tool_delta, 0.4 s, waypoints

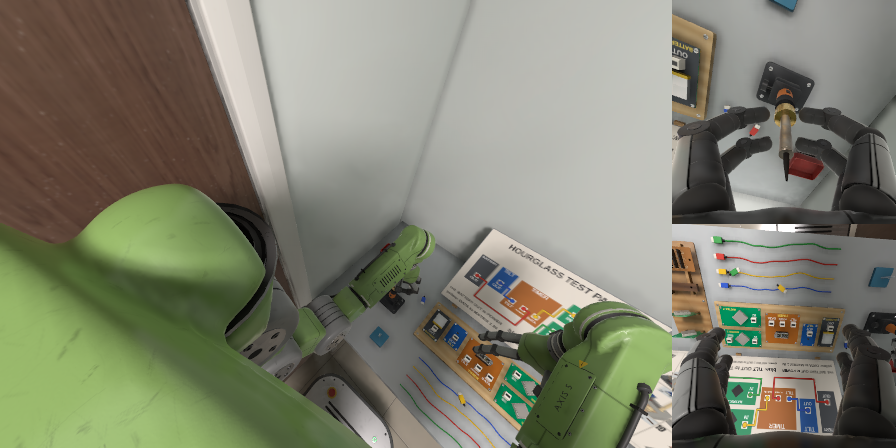R 396 600 84, 0 100 0, -75 0 66, 126, tips 18 -74 147, 18 74 147, -18 74 147, -18 -74 147. L 209 749 352, 0 100 0, -90 0 43, 28, tips 19 22 131, 18 -22 131, -18 -20 130, -18 21 130. Base. Camera 834, 0 77 64, 100 0 0

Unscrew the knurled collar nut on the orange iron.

R500500500i500500500m500500500r500500500 L508486501500500608499t500500500i500500500m500499500r500501500 B500500500
